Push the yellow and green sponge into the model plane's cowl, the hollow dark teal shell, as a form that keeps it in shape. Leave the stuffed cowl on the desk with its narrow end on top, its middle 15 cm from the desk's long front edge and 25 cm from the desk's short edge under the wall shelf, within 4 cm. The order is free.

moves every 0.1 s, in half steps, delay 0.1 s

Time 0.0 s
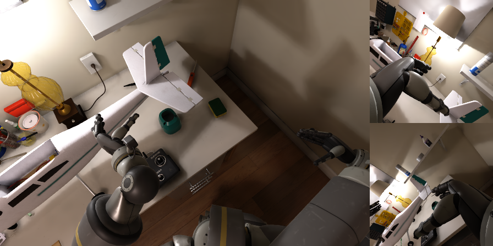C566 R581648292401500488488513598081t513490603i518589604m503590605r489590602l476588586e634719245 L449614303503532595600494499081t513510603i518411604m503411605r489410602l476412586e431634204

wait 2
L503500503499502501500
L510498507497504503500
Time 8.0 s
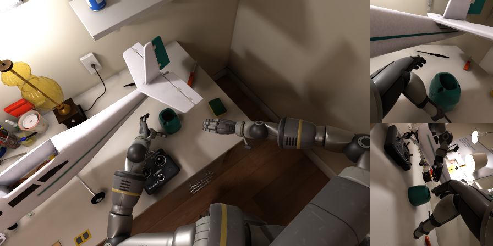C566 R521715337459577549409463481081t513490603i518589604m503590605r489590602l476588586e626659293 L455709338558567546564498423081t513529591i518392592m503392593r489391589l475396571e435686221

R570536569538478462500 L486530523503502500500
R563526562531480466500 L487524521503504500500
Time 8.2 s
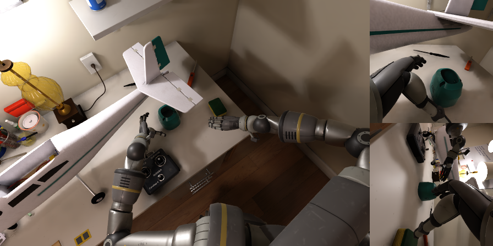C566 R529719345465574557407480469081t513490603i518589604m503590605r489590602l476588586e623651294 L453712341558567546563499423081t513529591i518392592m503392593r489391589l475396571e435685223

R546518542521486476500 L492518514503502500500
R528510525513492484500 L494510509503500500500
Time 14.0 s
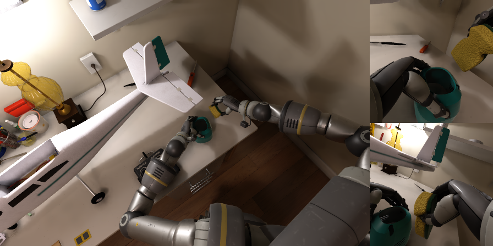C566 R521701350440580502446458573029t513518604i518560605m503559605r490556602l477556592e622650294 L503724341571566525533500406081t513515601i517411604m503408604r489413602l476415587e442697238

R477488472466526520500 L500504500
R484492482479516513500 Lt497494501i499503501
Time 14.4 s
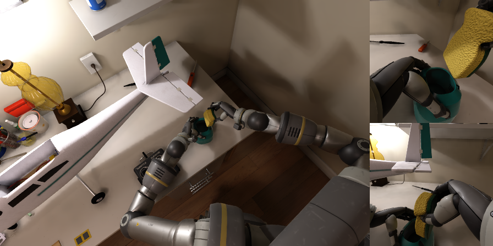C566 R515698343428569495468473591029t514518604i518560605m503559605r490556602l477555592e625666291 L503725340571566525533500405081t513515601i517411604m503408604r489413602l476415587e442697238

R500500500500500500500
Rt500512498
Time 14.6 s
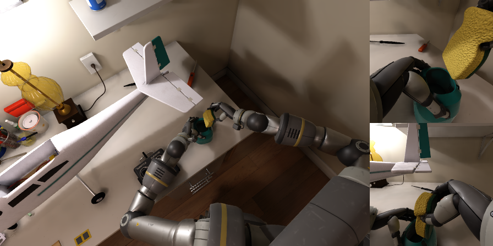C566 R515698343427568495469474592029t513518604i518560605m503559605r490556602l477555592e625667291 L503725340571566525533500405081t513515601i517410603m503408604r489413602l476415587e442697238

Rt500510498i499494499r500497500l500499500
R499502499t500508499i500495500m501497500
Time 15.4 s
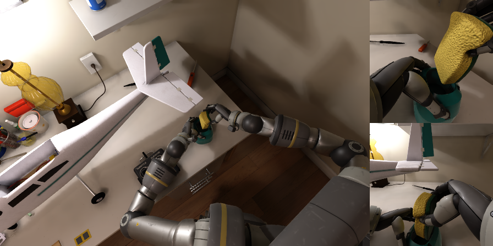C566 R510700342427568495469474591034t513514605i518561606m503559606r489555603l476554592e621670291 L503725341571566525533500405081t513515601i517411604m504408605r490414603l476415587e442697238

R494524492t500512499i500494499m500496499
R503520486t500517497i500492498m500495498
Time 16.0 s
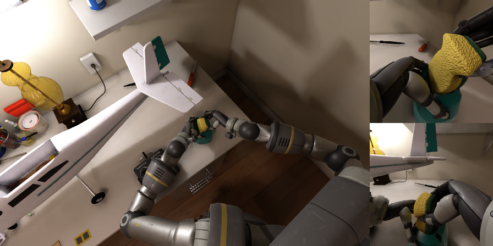C566 R509705337427568495469474592028t513518605i518559605m503558605r489555603l476554592e621677289 L503725340571566525533500405081t512515600i517410604m504408605r490414602l476415587e442697238

R497518506487500496500t500507499m500497500
R493518516483500494500t500506499i500496500 Lt498494502i500503501m499507501r501502500
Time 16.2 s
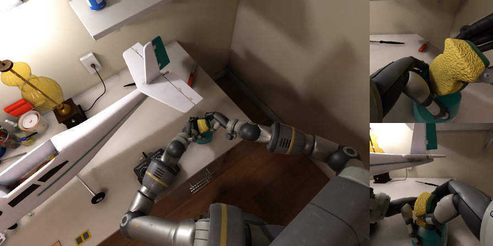C566 R509706336428569494469476592028t513518605i518559605m503558605r489555603l476554592e621677289 L503725340571566525533500405081t512516600i517410604m504408605r490414603l476415587e442697238

R490518524483500494500t500505500i500496500
R490518527483500494500t500505499i500496499
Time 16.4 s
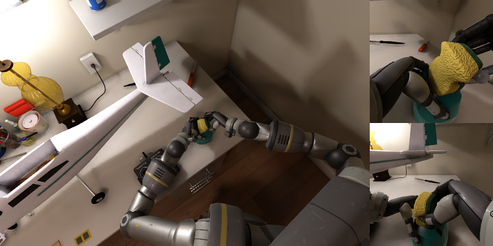C566 R509708337429569490469481593030t513517605i517560605m503558605r489554603l476554592e619673291 L503725340571566525533500405081t512516600i517410604m504408605r490414603l476415587e442697238

R492520523484500493500i500496499m500498499 Lt498490502i499506502m499510501r501503501l500502501
R494520517489500494500t499507499e469458512
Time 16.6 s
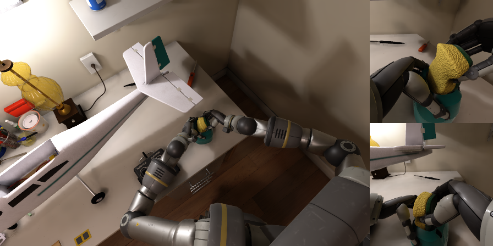C566 R508710340430570485468489594033t514514605i517560606m503558605r489553602l476553592e616668293 L503725340571566525533500405081t512516601i518410604m504408605r490413602l476415587e442697238

R497518511493500499500t499508499m500499500e479476507
R499510507496500499500t499513498i500494499m500497499e489490503
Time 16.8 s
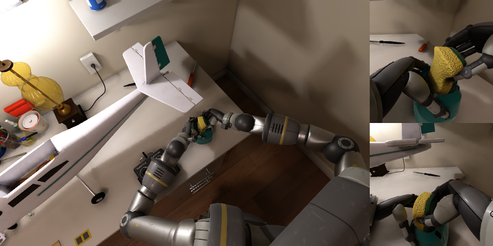C566 R507712342432571482468494595034t514512605i517560606m503558605r489553602l476553592e613664294 L503725340571566524532500405081t513515601i517410604m503408605r489413603l476416588e442697238

Rt500517497i500492498m500496499e494498500
Rt500520496i500490498m500495499
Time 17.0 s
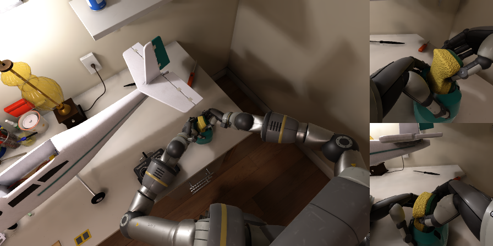C566 R507713343432571480468496595034t514513605i517560606m503558605r489553602l476553592e612663294 L503725340571566525533500405081t513515601i517410604m503408605r489413603l476417588e442697238

hold
Rt499516497i500492498
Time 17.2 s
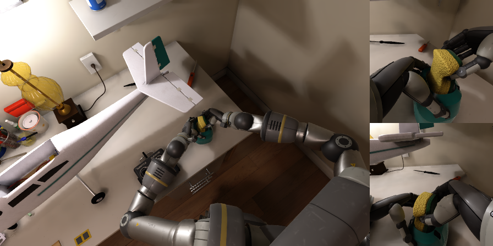C566 R507713343432571480468496595030t514516604i517559605m503557605r489553602l476553592e611662294 L503725340571566525533500405081t513515601i517410604m503408605r489413603l476417588e442697238

Rt499510498i500495499m500497499
R499500501t499508499m500498500
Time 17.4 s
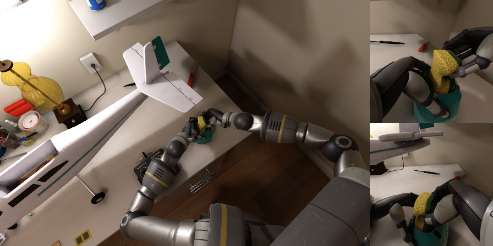C566 R507713343432571480468496595027t514518604i517558605m503557605r489553602l476553592e611663294 L503725340571566525533500405081t513515601i517410604m503408605r489413603l476417588e442697238

Rt499507499i500497499
Rt499507499 Lt496491502i500506502m500511502r502503501l500501501
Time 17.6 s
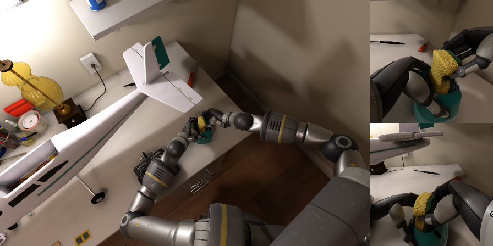C566 R507713343432571480468496595029t514517604i517559605m503557605r489553602l476553592e611663294 L503725340571566525533500405081t513515601i517410604m503408605r489413603l476417588e442697238

Rt499507499m500498499
Rt499507499i500497500m500498499
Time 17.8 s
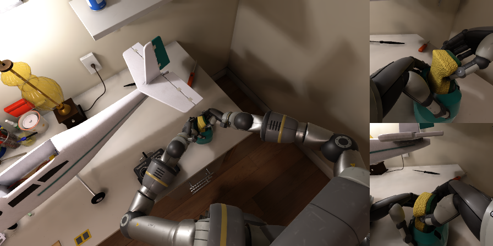C566 R507713343432571480468496595031t514515605i517560605m503558606r489553602l476553592e611663294 L503725340571566525533500405081t513515601i518410604m503408605r489413603l476417588e442697238

Rt499501501i500503502m500505501r500507501l500508501
Rt499489501i500515502m500518501r500519502l497521500
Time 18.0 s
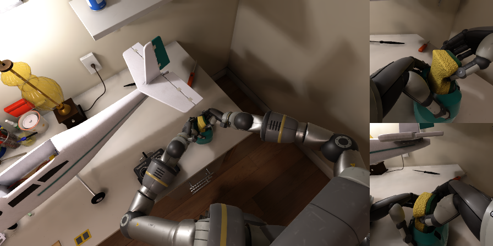C566 R507713343432571480468496595032t513514605i517560605m503558606r489553602l476553592e611663294 L503725341571566525533500405081t513515601i518410604m504408605r490414603l477418589e442697238

Rt499482500i500521500m501523500r500524501l498525497
Rt499484498i500520497m501521498r500525498l500519496
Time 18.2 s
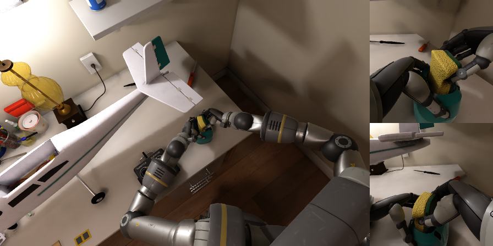C566 R507713343432571480468496595046t513508606i517568607m503566607r489562604l475563593e611663294 L503725341571566525533500405081t513515601i518410604m504408605r490414603l477419589e442697238

Rt499488497i500512497r500515498l502512495
R500500500t500493498i500503499m500505499l502507497
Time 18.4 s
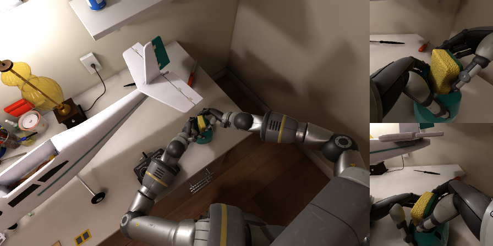C566 R507713343432571480468496595068t513498606i517579607m503578607r489575604l474576591e611663294 L503725341571566525533500405081t513515601i518410604m504408605r490414603l477419589e442697238

R500494497499500501500
R499484496497500503500t500501500
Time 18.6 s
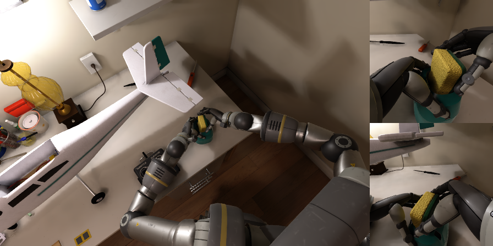C566 R507713343432571480468496595081t513491604i517584606m504586605r489585603l476582589e611663294 L503725341571566525533500405081t513515601i518410604m504408605r490414603l477419589e442697238

R499468493493500504500t500504501
R497458494490500507500
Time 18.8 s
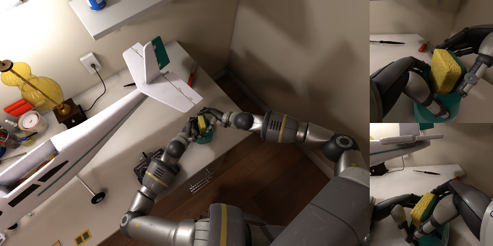C566 R507712342432570480468497595081t513489603i517583606m503586605r489585602l476585587e612662294 L503725341571566525533500405081t513515601i518410604m504408605r490414603l477419589e442697238

R494458511493500507500
R490464530496500507500
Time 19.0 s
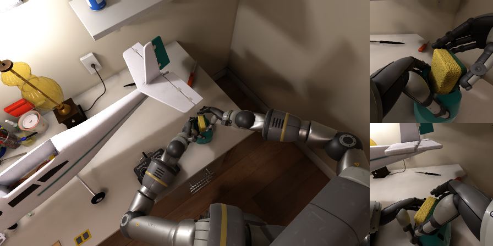C566 R506708342430568478468499595081t513492604i517583606m503586605r489586602l476585587e613659295 L503725341571566525533500405081t513515601i518410604m504408605r490414603l477419589e442697238

R485480544
R486496548e466542497
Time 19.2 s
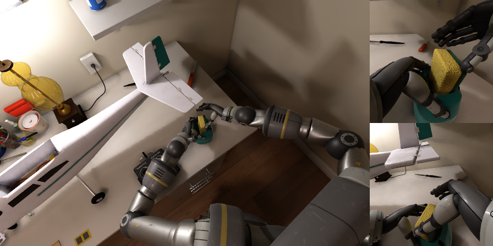C566 R505703344428565476468500595080t513492604i517583606m503586605r489586602l476585587e611656295 L503725340571566525533500405081t513515601i518410604m504408605r490414603l477419589e442697238

R489514537e470554493
R494526523501500499500e476546493
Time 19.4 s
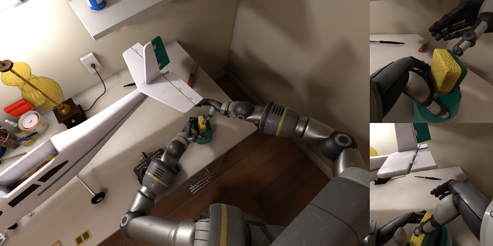C566 R504702348428565476468500595080t513493604i517584606m503586605r489586602l476585587e607660295 L503725340571566525533500405081t513515601i518410604m504408605r490414603l477419589e442697238

R496532510503500494500e482530493
R499540504503500494500e486522494
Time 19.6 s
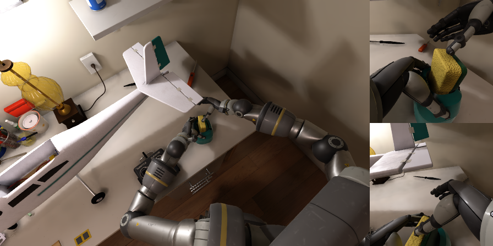C566 R503704352428565476468500595080t513493604i517584606m503586605r489586602l476585587e605665294 L503725341571566525533500405081t513515601i518410604m504408605r490414603l477419589e442697238

R499544501503500494500e487518496
R500546500501500493500e487526493
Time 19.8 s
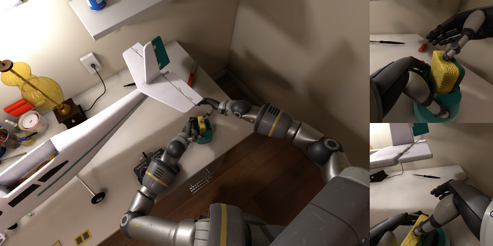C566 R503708353430567476468500595080t515492604i517584606m503586605r489586602l476585587e603668293 L503725340571566525533500405081t513515601i518410604m504408605r490414603l477419589e442697238

R501544501501500493500t495502500e489532492
R501538501503500494500t494502500e489526492
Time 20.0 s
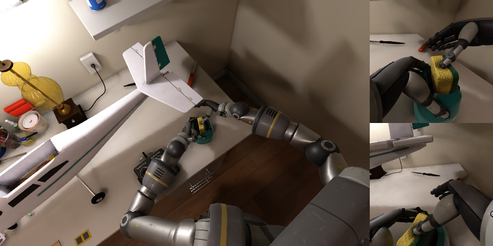C566 R503713353431569477468500595080t517492604i517584606m503586605r489586602l476585587e601670293 L503725340571566525533500405081t513515601i518410604m504408605r490414603l477419589e442697238

R501534501t493502500
R500528500503500497500t493502500
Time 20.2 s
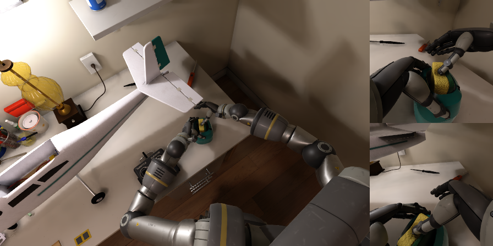C566 R503717353433570477468501595080t516492604i517584606m503586605r489586602l476585587e600673292 L503725341571566525533500405081t513515601i518410604m504408605r490414603l477419589e442697238

R501520501503500497500
R500512503
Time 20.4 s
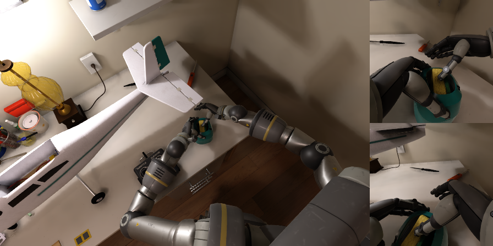C566 R503720353433571477468500595080t512493604i517584606m503586605r489586602l476585587e599675291 L503725341571566525533500405081t513515601i518410604m504408605r490414603l477419589e442697238

Rt497502500
R500504500
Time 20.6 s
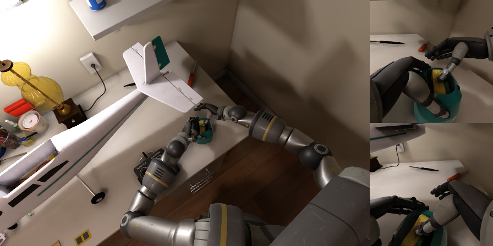C566 R503721353434572478468500595080t512493604i517584606m503586605r489586602l476585587e599675291 L503725340571566525533500405081t513515601i518410604m504408605r490414603l477419589e442697238

hold
Rt497504500
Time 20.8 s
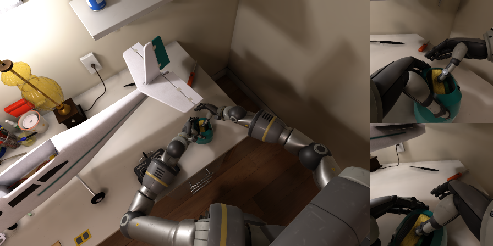C566 R503721353434572478468500595079t512493604i517584606m503586605r489586602l476585587e599675291 L503725340571566525533500405081t513515601i518410604m504408605r490414603l477419589e442697238

Lt497494501i499504501m500508501r501501500
R501494501t498504500 Lt499498501i500502501m500503501
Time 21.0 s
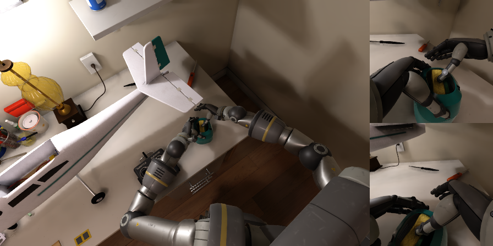C566 R503722353434572478468500595079t512494604i517584606m503586605r489586602l476585587e599675291 L503725341571566525533500405081t513515601i518410604m504408605r490414603l477419589e442697238

R506484503 Lt500501500i500499500m500499500r500499500l500499500
R514472506
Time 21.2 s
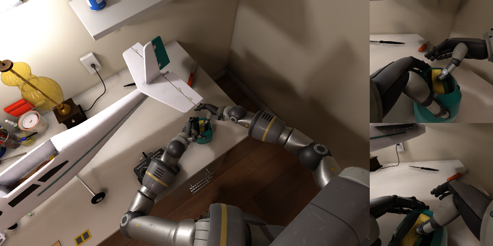C566 R503722353434572478468500595077t512495604i517584606m503586605r489586602l476585587e599675291 L503725341571566525533500405081t513515601i518410604m504408605r490413603l477419589e442697238

R526462508 Lt499500499i500499499m500499499r500499500
R543458514 Lt499500499m500499499r500499499l500499499
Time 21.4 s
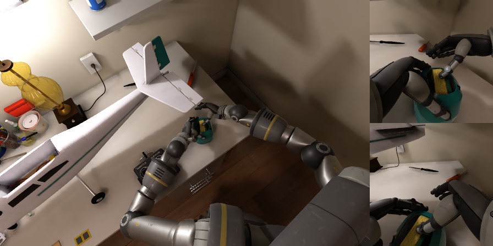C566 R505719353434572478468500595075t511497604i517584606m503586605r489586602l476585587e601673292 L503725341571566525533500405081t514517601i518408603m504407605r490412603l477418589e442697238

R557460519500500500500t501497500 Lt499502498i500497498m500497498r500497498l500497499
R571462525t502496500 L494500497t500506496i499492494m500492495r500491495l500493497
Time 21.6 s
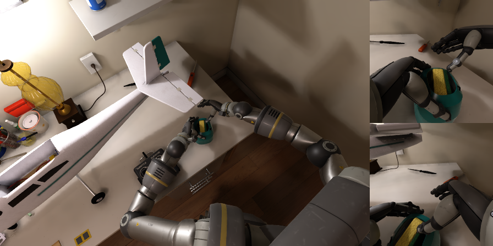C566 R509714355434572478468500595075t510498604i517584606m503586605r489586602l476585587e605671293 L503725340571566525533500405081t513518600i519409603m504407604r490412603l477418589e442697238

R577466525 L486496494500500497500t499509494i499485490m500490493r500489494l500490494
R571470522t501498500 L473488490501500496500t500510492i499484487m499489491r500488493l499485488
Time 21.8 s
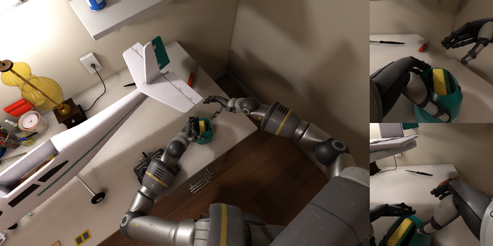C566 R516710357434572478468500595077t511495604i517584606m503586605r489586602l476585587e611669293 L503725340571566525533500405081t513520598i518406602m504404602r490409601l477415587e442697237

R557474519 L462482488503500494500i500490492m499492493r500488492l498484486
R535484513 L453474485501500493500t500502498i500496497r500491493
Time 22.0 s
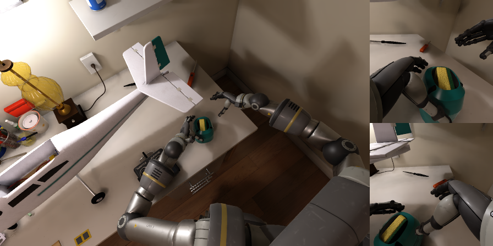C566 R522707359434572478468500595079t512494604i517584606m503586605r489586602l476585587e616668293 L501725340572565525533500405081t512525595i518399597m504398599r490403597l477410585e440694236

R518492507 L449468483501500493500
L450464482503500491500e469436475
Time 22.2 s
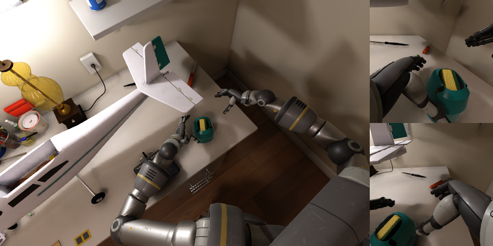C566 R528705361434572478468500595079t512493604i517584606m503586605r489586602l476585587e619668292 L495722338574563525533500406081t513530591i518392591m503392593r489394591l475398574e436688234

L453464482503500491500e473438473
L463472486503500494500e480448483
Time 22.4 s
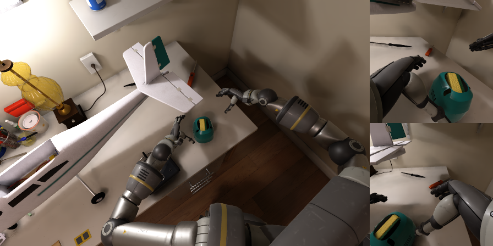C566 R529704362434572478468500595079t512493604i517584606m503586605r489586602l476585587e619668292 L490718336576560526533500406081t512529592i518392591m503392593r489392590l475396572e432681231

R500502500 L476482493e486462489
L489490497e494482497
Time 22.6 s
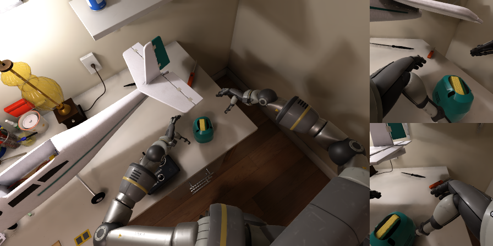C566 R529704362434572478468500595079t512493604i517584606m503586605r489586602l476585587e619668292 L486714334577558527533500406081t512529592i518392592m503392593r489392589l475396572e430675229

hold
hold
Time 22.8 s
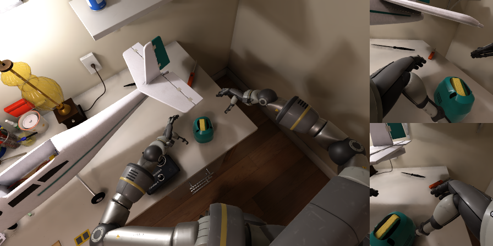C566 R529704362434572478468500595079t512493604i517584606m503586605r489586602l476585587e620668292 L484713334577558527533500406081t512529592i518392592m503392593r489392589l475396572e429672229

hold
hold
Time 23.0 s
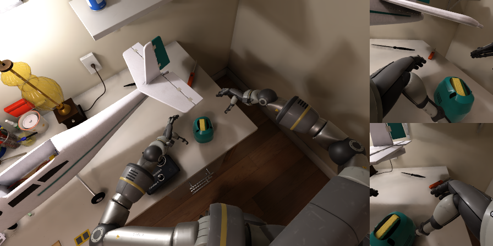C566 R529704362434572478468500595079t512493604i517584606m503586605r489586602l476585587e620668292 L484713334577558527533500406081t512529592i518392592m503392593r489392589l475396572e429672229

hold
hold
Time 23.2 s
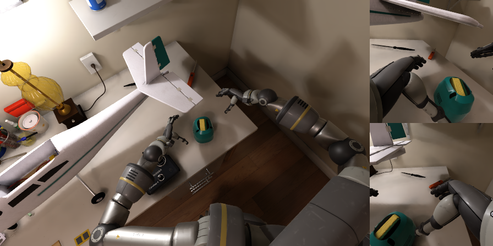C566 R529704362434572478468500595079t512493604i517584606m503586605r489586602l476585587e620668292 L484713334577558527533500406081t512529592i518392592m503392593r489392589l475396572e429672229

hold
hold
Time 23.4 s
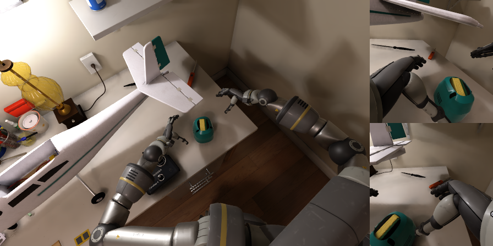C566 R529704362434572478468500595079t512493604i517584606m503586605r489586602l476585587e620668292 L484713334577558527533500406081t512529592i518392592m503392593r489392589l475396572e429672229

hold
hold
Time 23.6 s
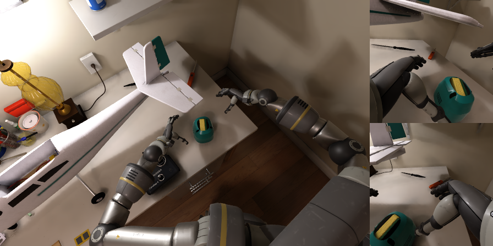C566 R529704362434572478468500595079t512493604i517584606m503586605r489586602l476585587e620668292 L484713334577558527533500406081t512529592i518392592m503392593r489392589l475396572e429672229

done
